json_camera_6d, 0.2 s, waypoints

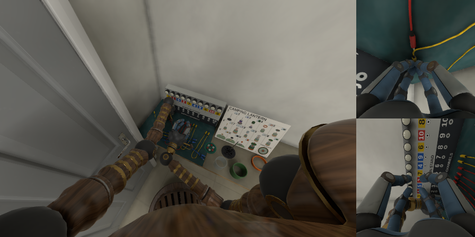R 50 38 869, 44 -73 52, -64 16 76, 36, tips 0 -28 179, 28 0 179, 0 28 178, -27 0 179. L -109 -52 1165, -14 25 96, -43 86 -28, 0, tips 0 10 180, 12 -3 181, 0 -9 180, -11 1 180. Base. Head -10 54. Camera 946, 0 -58 -81
{"right": {"position": [0.050, 0.038, 0.869], "rotation": [0.637, 0.660, 0.398, -0.636, 0.159, 0.755], "gripper": 0.036, "thumb": [0.000, -0.028, 0.179], "index": [0.028, 0.000, 0.179], "middle": [0.000, 0.028, 0.178], "ring": [-0.027, 0.000, 0.179]}, "left": {"position": [-0.109, -0.052, 1.165], "rotation": [0.895, 0.446, 0.010, -0.425, 0.859, -0.284], "gripper": 0.000, "thumb": [0.000, 0.010, 0.180], "index": [0.012, -0.003, 0.181], "middle": [0.000, -0.009, 0.180], "ring": [-0.011, 0.001, 0.180]}, "base": [0.000, 0.000, 0.000], "head": [-0.183, 0.948]}

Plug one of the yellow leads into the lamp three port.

{"right": {"position": [0.050, 0.038, 0.869], "rotation": [0.637, 0.661, 0.398, -0.636, 0.159, 0.755], "gripper": 0.036, "thumb": [0.000, -0.028, 0.179], "index": [0.029, -0.001, 0.179], "middle": [-0.001, 0.028, 0.179], "ring": [-0.027, 0.000, 0.179]}, "left": {"position": [-0.109, -0.050, 1.155], "rotation": [0.895, 0.446, 0.010, -0.425, 0.859, -0.284], "gripper": 0.000, "thumb": [0.000, -0.009, 0.169], "index": [-0.016, 0.000, 0.163], "middle": [0.000, 0.016, 0.163], "ring": [0.014, 0.000, 0.163]}, "base": [0.000, 0.000, 0.000], "head": [-0.182, 0.947]}
